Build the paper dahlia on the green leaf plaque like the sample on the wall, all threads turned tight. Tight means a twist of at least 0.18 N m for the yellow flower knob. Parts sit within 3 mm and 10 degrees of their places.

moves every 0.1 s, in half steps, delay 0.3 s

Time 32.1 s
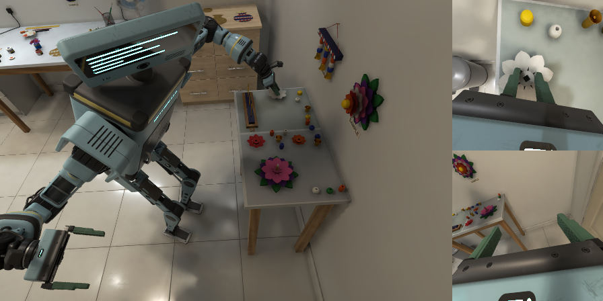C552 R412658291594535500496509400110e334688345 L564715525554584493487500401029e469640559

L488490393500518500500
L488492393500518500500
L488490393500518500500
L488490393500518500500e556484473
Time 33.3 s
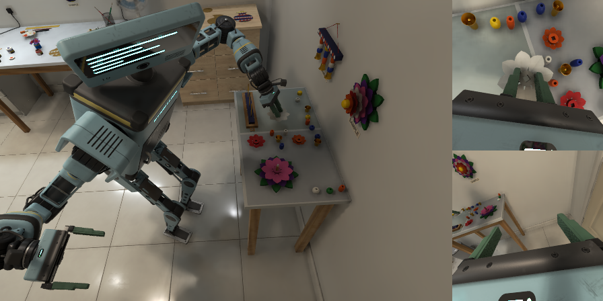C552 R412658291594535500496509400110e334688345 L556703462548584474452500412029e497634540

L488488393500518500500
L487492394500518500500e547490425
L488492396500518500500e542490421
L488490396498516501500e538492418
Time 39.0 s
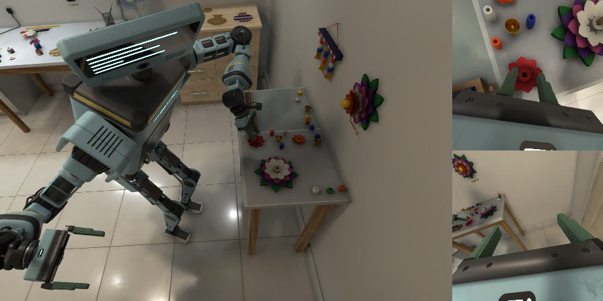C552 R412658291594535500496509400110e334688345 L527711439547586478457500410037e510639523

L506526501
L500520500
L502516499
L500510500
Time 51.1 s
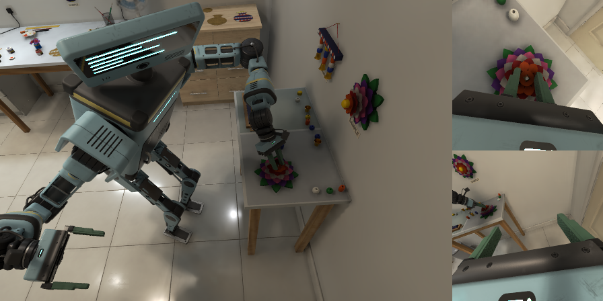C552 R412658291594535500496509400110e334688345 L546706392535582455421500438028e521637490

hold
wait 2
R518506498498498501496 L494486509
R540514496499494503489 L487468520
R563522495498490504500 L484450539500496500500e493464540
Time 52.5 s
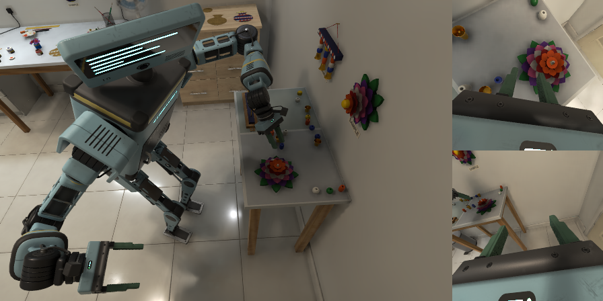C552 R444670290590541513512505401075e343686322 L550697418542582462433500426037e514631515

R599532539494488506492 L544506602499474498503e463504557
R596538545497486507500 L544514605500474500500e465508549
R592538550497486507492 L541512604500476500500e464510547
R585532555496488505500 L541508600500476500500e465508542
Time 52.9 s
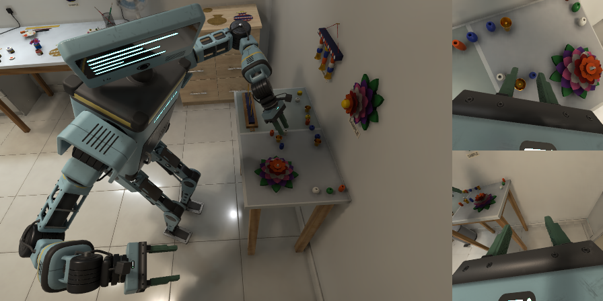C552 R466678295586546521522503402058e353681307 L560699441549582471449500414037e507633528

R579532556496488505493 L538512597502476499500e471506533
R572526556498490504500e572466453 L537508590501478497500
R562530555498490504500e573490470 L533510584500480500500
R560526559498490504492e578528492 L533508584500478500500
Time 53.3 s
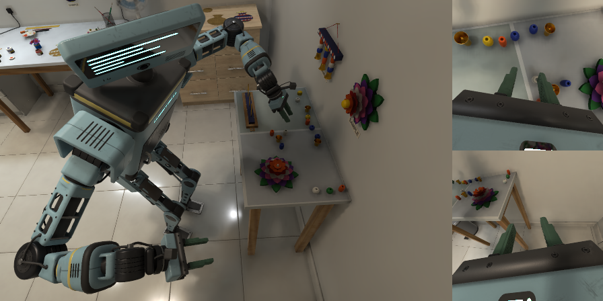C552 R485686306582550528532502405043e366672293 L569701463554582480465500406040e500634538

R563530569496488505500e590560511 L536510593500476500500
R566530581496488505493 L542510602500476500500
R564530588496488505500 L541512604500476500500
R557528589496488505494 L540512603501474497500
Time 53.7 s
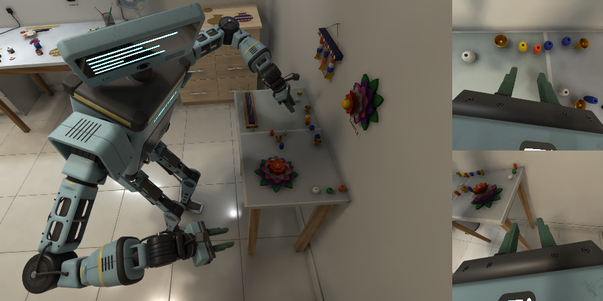C552 R499692318578554533539501408034e383677290 L576703481557582489481500402040e495635542

R550528589496488505500 L538512599501474497500
R543528589498488504494 L537512595500476500500
R536528589498490504500 L535512587500478500500
R531528589498490504494 L530514576502482499500e504498495
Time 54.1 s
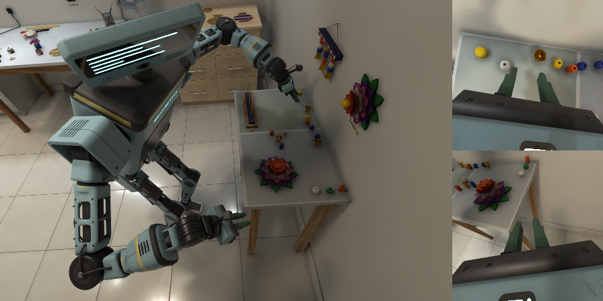C552 R512699337572558539547500412021e403689297 L585706503558581500500500400040e493637545

R527526587498490504500 L522512560502486499500
R526524585498490504500 L515510542500490500500
R523524583496492505500 L509510525500492500500
R519520578498492504492 L507506515
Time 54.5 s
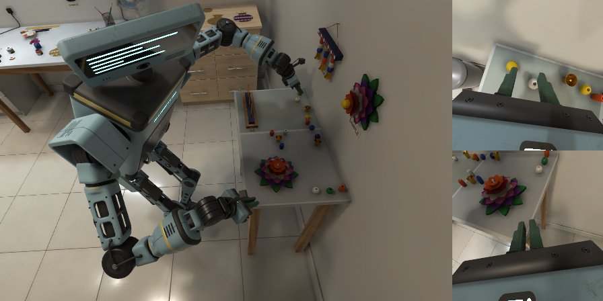C552 R520705356567561543554500416008e417696307 L593709521558581509515500401040e494638544

R514516562499492503500
R511512543498496501500
R506508527498498501500
R504504517
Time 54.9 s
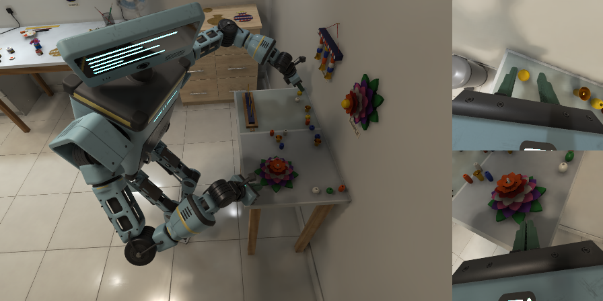C552 R525709371562563546559500419000e425699314 L595710526557581511519500402040e494638543

hold
hold
hold
R500500500 L503514505
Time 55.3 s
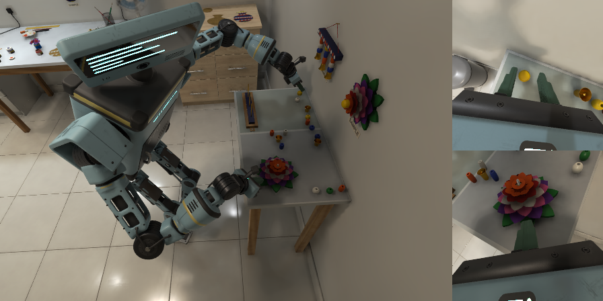C552 R527712378561564547561500421000e429700318 L595710526557581511519500402040e494638543

L507528507
L508534505
L506530501
L503522501
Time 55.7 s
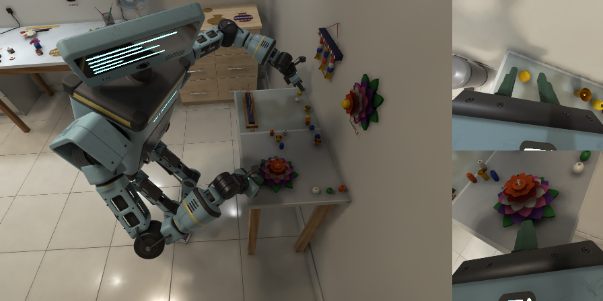C552 R527712378561564547561500421000e429700318 L595712527557581511519500402040e495639542

L500516500
L500510500
L500508500
hold
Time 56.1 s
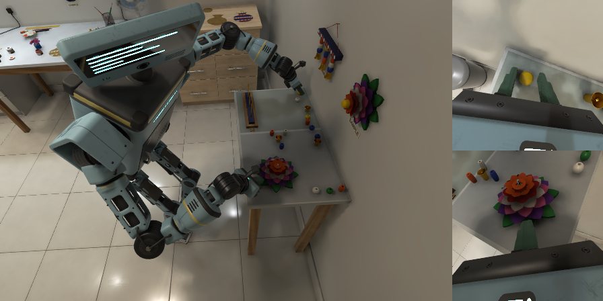C552 R527712378561564547561500421000e429700318 L596718527557581511519500402040e497641540

hold
L500500500500500500482
hold
hold
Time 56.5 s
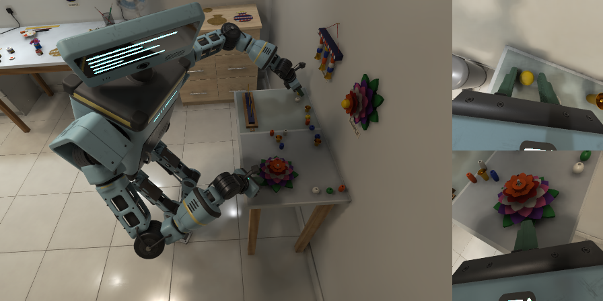C552 R527712378561564547561500421000e429700318 L596719527557581511519500402040e497642540

hold
hold
L500500500500500500495
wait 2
R505512504 L500480500
R509522511 L498460497
R510524512 L491448475500504500500
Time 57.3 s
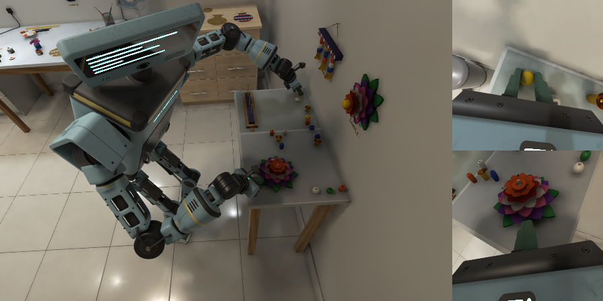C552 R527712378561564547561500421000e429700318 L596719527557581511519500402026e497642540

R508522509 L482448450500508500500
R505518504 L474462422500514500500e489480509
R503514501 L466480403500518500500e498484501
R500510500 L464490392500520500500
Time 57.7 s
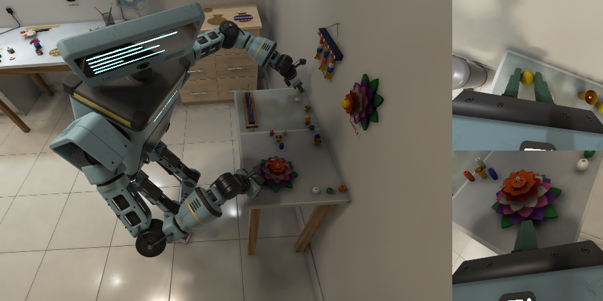C552 R528715380561564547561500421000e430701320 L595712525558581511518500402026e495640542

R500508500 L464492392498520501500
L462492393498520501500
L464488392500520500500e520494483
L464490392500520500500e524492478
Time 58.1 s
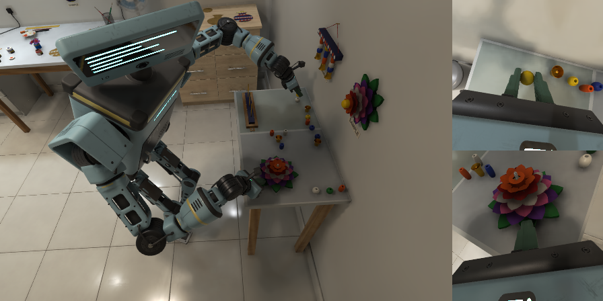C552 R529718381561564547561500421000e429702321 L588706506559581504506500400026e494637543

L463490395500518500500e526494474
L462490393500518500500e530494469
L462492393500520500500e530494466
L462490393498520501500e533494459
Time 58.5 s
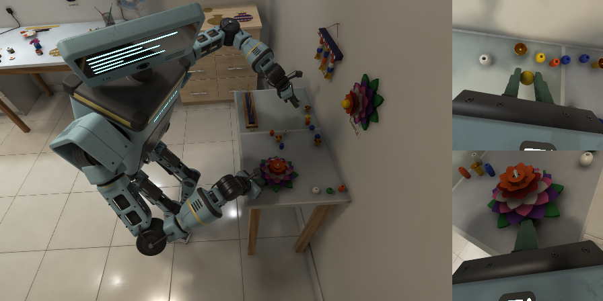C552 R529719381561564547561500421000e429702321 L579704480559581494490500401026e499636538

L464488392498520501500e534492457
L462492393500520500500e537496447
L464488392500520500500e537492443
L465490394500520500500e537494436
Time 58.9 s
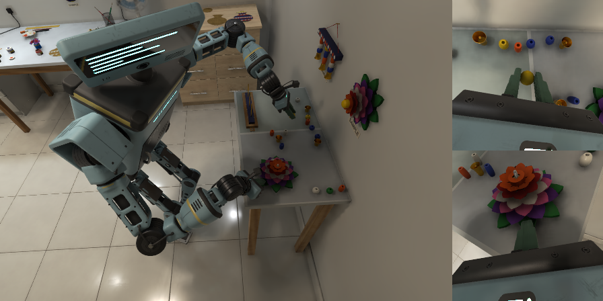C552 R529719381561564547561500421000e429703321 L571702457557581486476500403026e507634529

L463490395500520500500e535494432
L461490395500520500500e532496432
L462488393498518501500e528496429
L463492395498518501500e526498426
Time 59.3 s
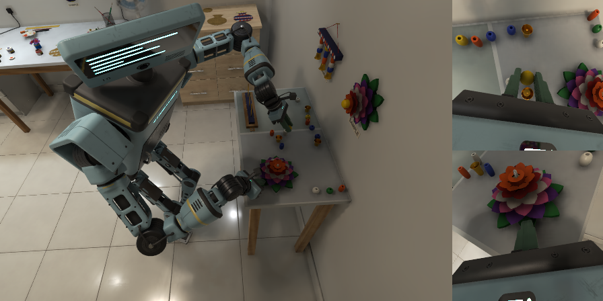C552 R529719381561564547561500421000e429703321 L563700437555581479463500407026e512633520

L465492401500518500500e522496427
L467498412500518500500e517500430
L471496419499516498500e512500438
L478504436500512500500e509504447
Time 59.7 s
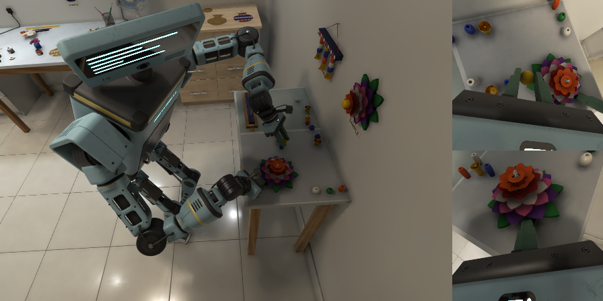C552 R529719381561564547561500421000e429703321 L554698412550581470449500414026e520632500

L483506451500508500500e506504461
L489504469500506500500
L494504483
L497502492
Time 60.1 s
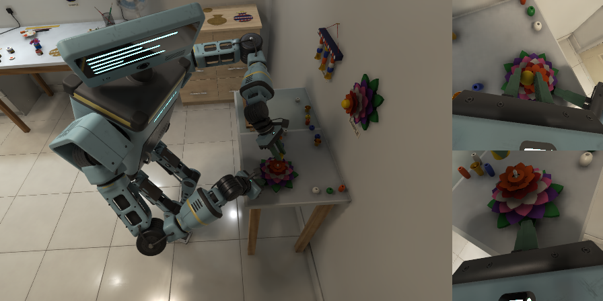C552 R529719381561564547561500421000e429702321 L548698396547581465440500420026e521632488

hold
hold
hold
L501510502
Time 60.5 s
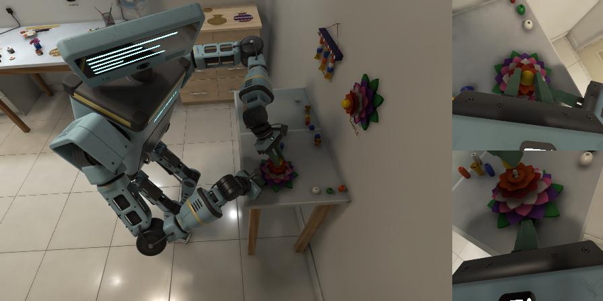C552 R529719381561564547561500421000e429702321 L546699392546581464439500421026e521633486

L500518500
L500520500
L500514500
L500510500
L500508500
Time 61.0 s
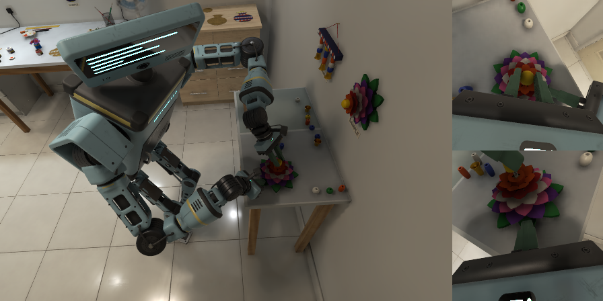C552 R529719381561564547561500421000e429702321 L546701392546581464439500421026e522635486

hold
hold
R500502500
R500504500
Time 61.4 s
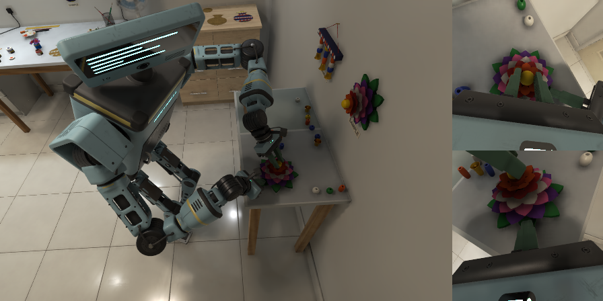C552 R529719381561564547561500421000e429702321 L547703392546581464439500421026e522636486

R500508500
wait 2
R499510498 L500502500498506501500
L500504500498514501500
R498512501 L497504499500522500500
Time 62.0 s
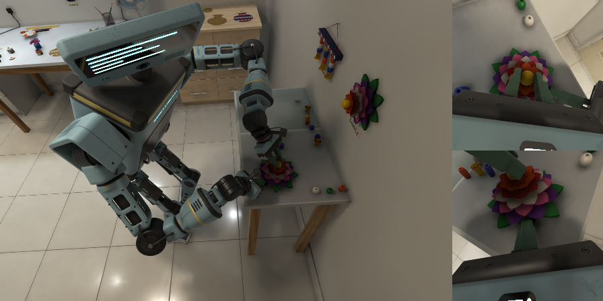C552 R529719381561564547561500421000e429702321 L547703392547581464439500421026e522636486

L497506499500530500500
R500512500 L497506499501538502500
L497506499501540502500
L497506499501538502500
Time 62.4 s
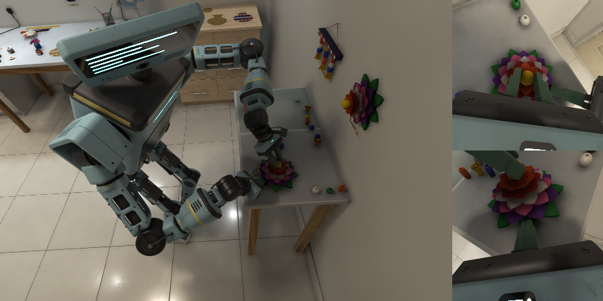C552 R529719381561563547561500421000e429703321 L546703392543581460432500427026e521636488

L497506499501540502500
L497506499501540502500
L497506499500540500500
L497506499500538500500
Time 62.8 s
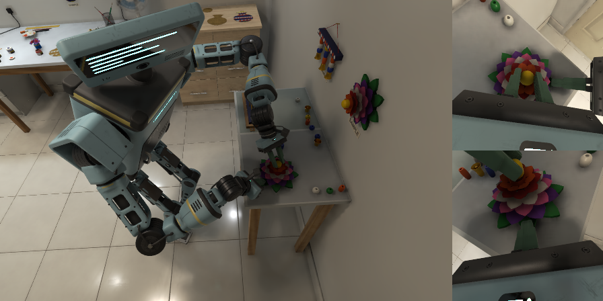C552 R529719381562563547561500421000e429703321 L546703392529581448413500451026e521634493

L497506499503536501500
L498504501503528501500
L498504501500514500500
hold
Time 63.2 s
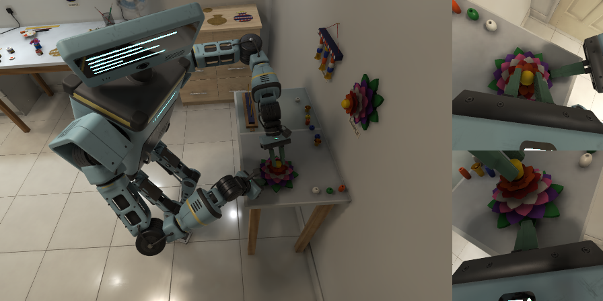C552 R529719381562563547561500421000e429703321 L546703392515580442403500475026e521635495

hold
L500500500500500500500
hold
hold
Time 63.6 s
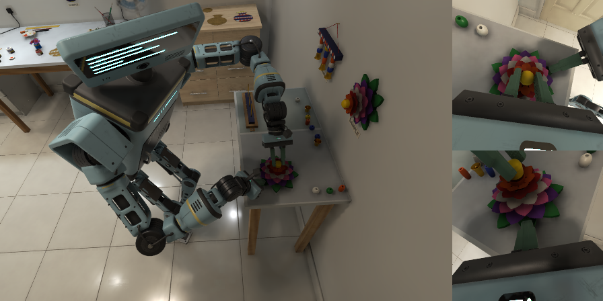C552 R529719381562563547561500421000e429703321 L545703392508580441401500487026e521636495

hold
L502502499500500500514
hold
hold
hold
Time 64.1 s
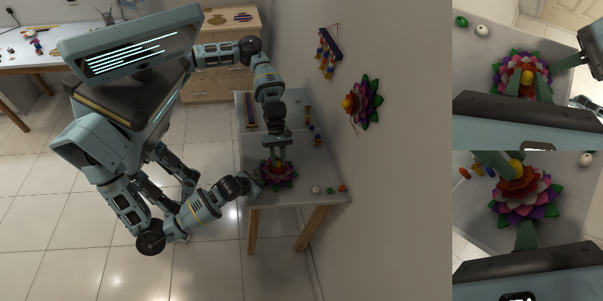C552 R529719381561563547561500421000e429703321 L545703392508580441401500487027e521636495

hold
L501502502506500501500
L499504503511500502500
L499506503518500503500
L499506503524500504500
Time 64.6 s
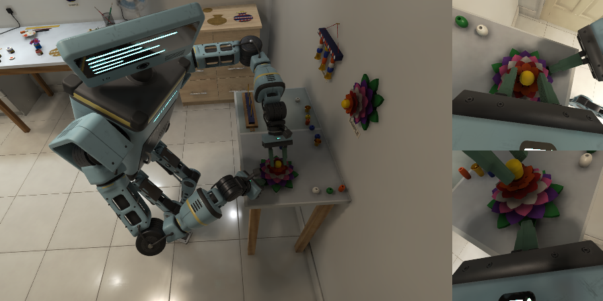C552 R529719381561563547561500421000e429703321 L545703392508581442401500487040e521636494

L501504502529500505500
L501504502532500506500
L501504502534500504500
L502502503534500504500
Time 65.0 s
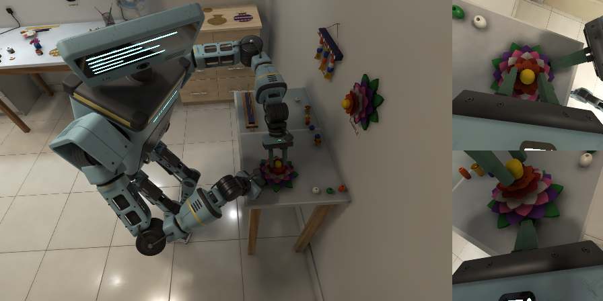C552 R529719381561563547561500421000e429703321 L545704392506590456401500487040e521633487

L500502504534500504500
L500502504534500504500
L501500502529500505500
L501500502524500504500
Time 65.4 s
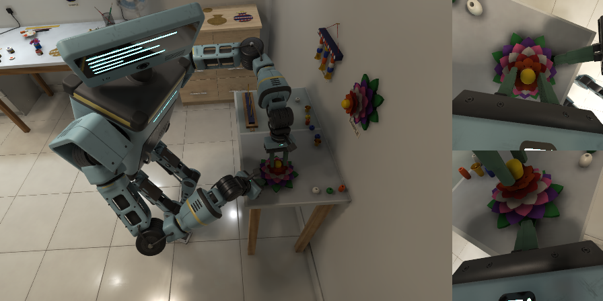C552 R529719381562563547561500421000e429703321 L545705393502598480401500487040e521630475

L501500502516500502500
L501500502510500501500
hold
L500502500503500501500
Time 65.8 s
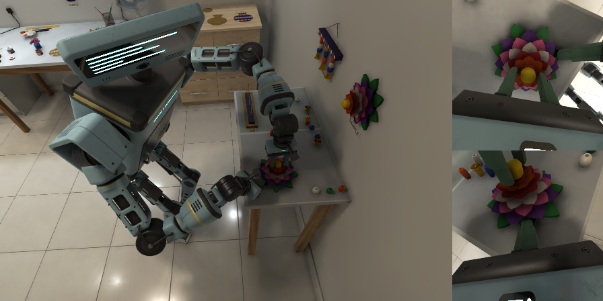C552 R529719381562563547561500421000e429703321 L545704393500600497401499487040e520629466

hold
hold
hold
hold
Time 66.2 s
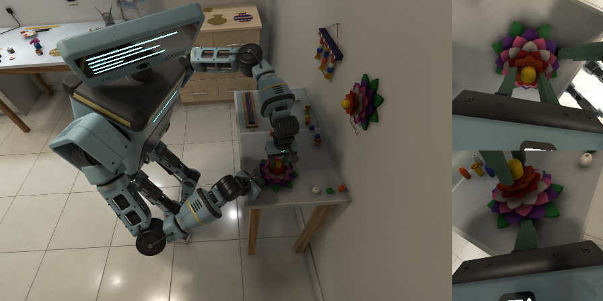C552 R529719381561563547561500421000e429703321 L545704394500600500401500487040e519629463

L502498499500484500494
L501494497500464500500
L501494497500436500500
L501500497500414500500e496482493
L502502499502412499500
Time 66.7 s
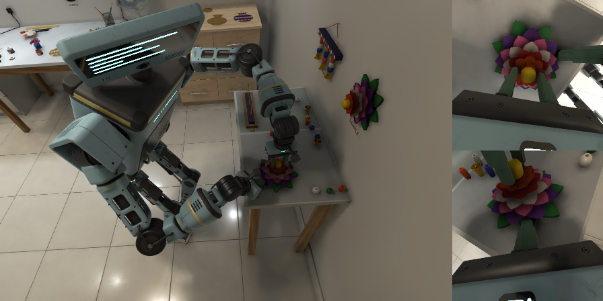C552 R529719381561563547561500421000e429703321 L545704393500600500403500475034e519628463

L502500499502428499500
L500500500500458500500
L501500502500484500500
hold
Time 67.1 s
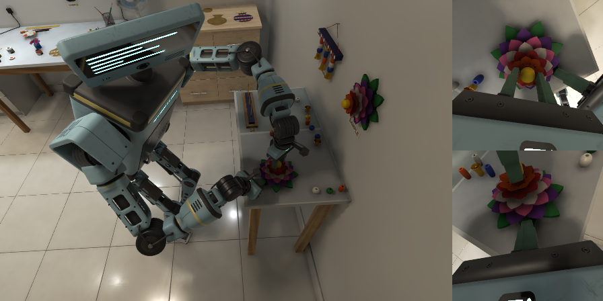C552 R529719381562563547561500421000e429703321 L545704393500600501433500425034e518625461

L502500499500500500488
hold
hold
hold
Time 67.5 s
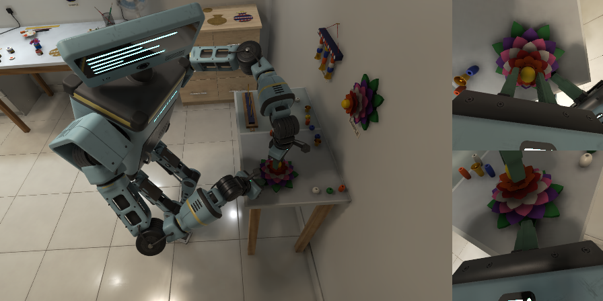C552 R529719381561563547561500421000e429703321 L545704393500600501439500421034e518625462

L500502500500506500500
L500502500500528500495
L500502500498556501500
L502502499498580501500
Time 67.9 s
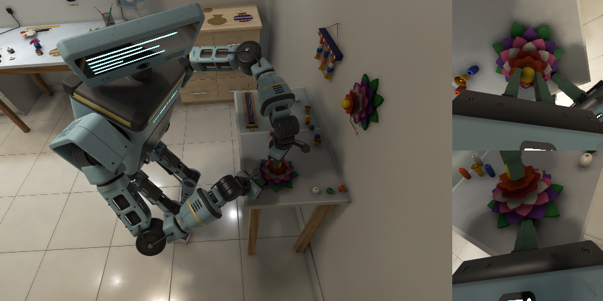C552 R529719381561563547561500421000e429703321 L545703393500600501438501422026e518625461

L502502499498594501500
L500502500498600501500
L500502500500602500500
L500502500501604502500
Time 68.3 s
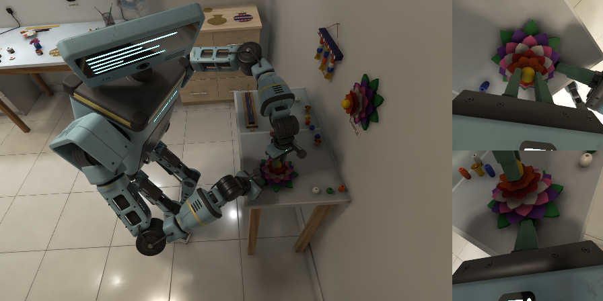C552 R529719381562563547561500421000e429703321 L545704393500600500406500465026e519627463

L502502499501604502500
L502502499498604501500e501504502
L502500499498602501500
L500500500500604500500
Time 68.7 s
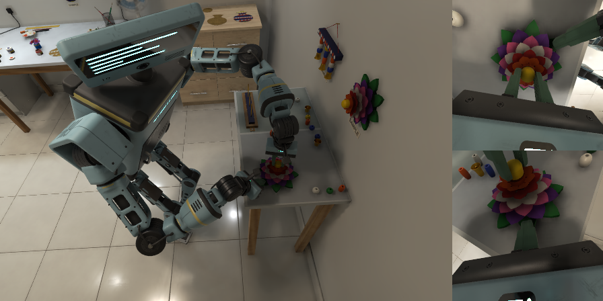C552 R529719381562563547561500421000e429703321 L545704393500600500408500539026e519630463

L503502501500602500500
L503502501501602502500
L503500501500604500500
L502500499500604500500
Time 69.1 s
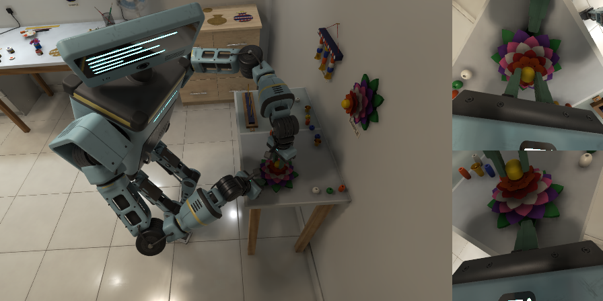C552 R529719381561563547561500421000e429703321 L545704393500600500452500588026e520631464

L502500499500604500500
L502500499500604500500e500500500
L502502499498600501500
L500500500498586501500
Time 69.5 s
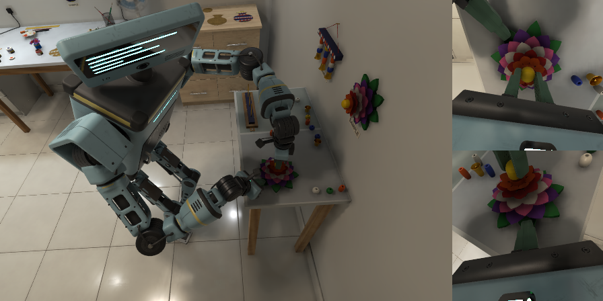C552 R529719381561563547561500421000e429703321 L545704393499600501526500597026e520633464

L500500500500566500500
L500500500500538500500
L502502499500514500500
hold
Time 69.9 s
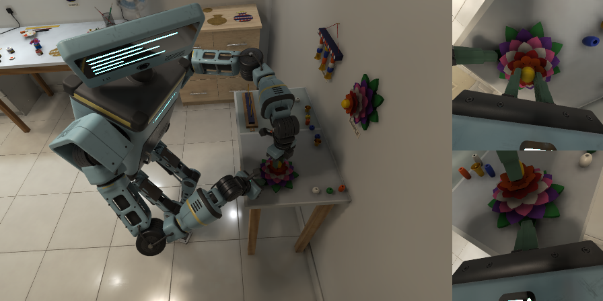C552 R529719381561563547561500421000e429703321 L545704393500600500583500555026e520634464

hold
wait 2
L500500500500500500510
L500500500500500500508
hold
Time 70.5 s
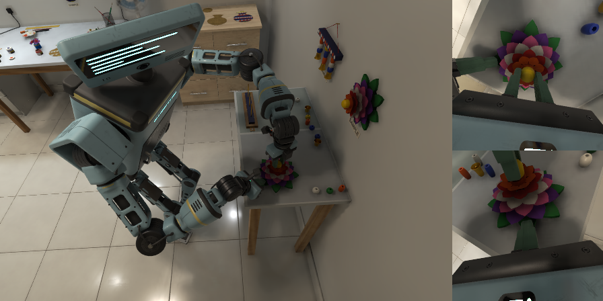C552 R529719381561563547561500421000e429703321 L545704393500600500587500550026e520634464

hold
L503502501500484500500
L502502499500454500500
L500502500500426500500
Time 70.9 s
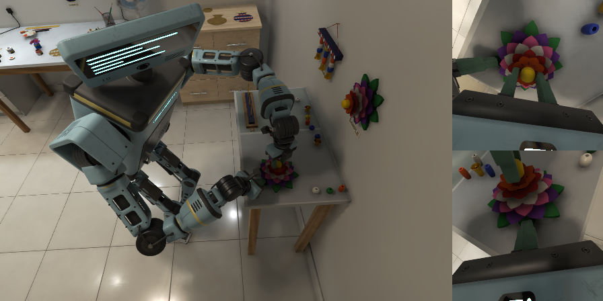C552 R529719381562563547561500421000e429703321 L545704393500600500587500550034e520634464

L500500500500404500500e499490498
L502500499500392500500
L502500499500388500500
L500502500500388500500
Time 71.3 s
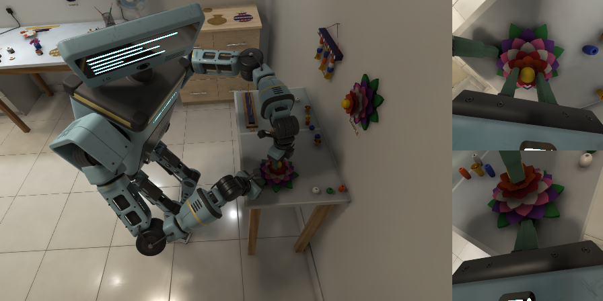C552 R529719381562563547561500421000e429703321 L545704393500600500561500579034e520634464

L500500500500388500500
L500500500500388500500e499488498
L500502500500388500500
L502500499500388500500
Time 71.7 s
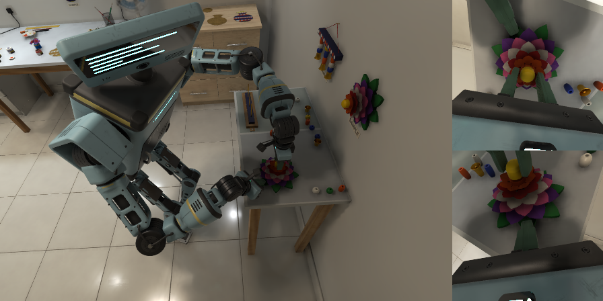C552 R529719381561563547561500421000e429702321 L545704393499600500473500596034e520632464

L502502499500388500500
L503500501500388500500e498484497
L500500500502388499500
L500500500502386499500
